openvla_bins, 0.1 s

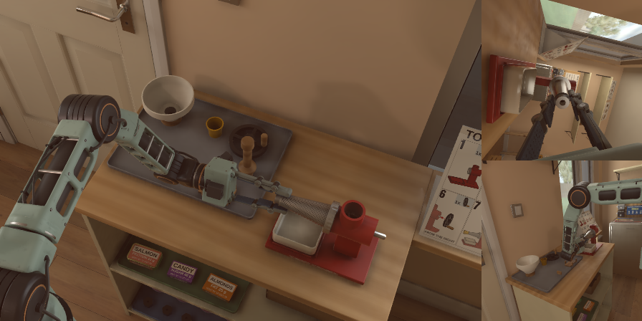R 91 90 1400, 93 26 -25, 11 -86 -50, 34. Base. Camera 1346, 0 -56 -83

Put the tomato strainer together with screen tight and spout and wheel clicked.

128 128 128 166 137 117 43 128 128 128
